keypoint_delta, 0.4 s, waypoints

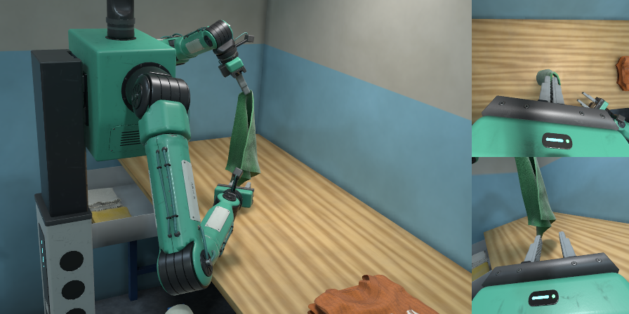R 61 708 1531, 23 8 97, 97 -2 -23, 36. L 61 456 1741, 48 87 13, 25 0 -97, 3. Base. Camera 1696, 2 37 93, 100 -6 0

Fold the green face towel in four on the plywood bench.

R475511532525481500522482489 L514500490493500529488500518 B500500500
